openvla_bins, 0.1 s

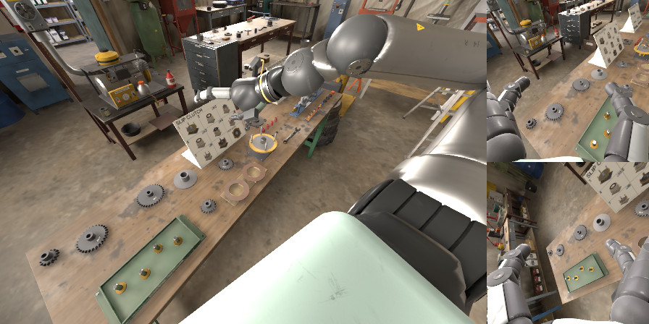R -64 -141 467, -73 6 68, 68 17 71, 105, tips 0 -63 145, 23 103 129, 0 60 147, -23 103 129. L -514 188 295, -6 -56 82, 98 12 15, 105, tips 0 63 146, 23 -103 129, 0 -60 147, -23 -103 129. Base. Camera 799, 0 -66 -75

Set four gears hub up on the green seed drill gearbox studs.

127 128 128 98 129 155 182 128 129 127 128 128 128 128 126 127 128 128 128 128 128 128 128 128 128 181 128 128 128 128 128 128 128 130 128 128 128 128 128 128 128
